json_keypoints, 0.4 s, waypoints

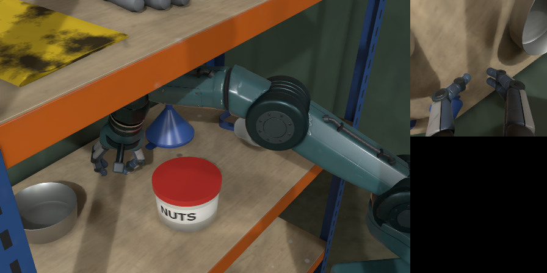R 399 536 60, 25 25 -94, -2 97 25, 25, tips 0 -20 122, 10 19 123, -10 19 123. Camera -325 445 620, 82 -9 -56, -11 -99 1
{"arm": {"points": [369.3, 506.8, 172.7, 399.8, 514.4, 54.7, 398.9, 558.3, 66.0], "thumb": [0.0, -20.4, 122.4], "index": [9.7, 19.4, 123.3], "middle": [-9.7, 19.4, 123.3]}}

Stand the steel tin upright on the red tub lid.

{"arm": {"points": [267.9, 546.9, 177.5, 325.8, 582.6, 76.0, 312.0, 623.2, 92.9], "thumb": [0.0, -20.9, 122.6], "index": [9.7, 19.7, 123.4], "middle": [-9.7, 19.7, 123.4]}}
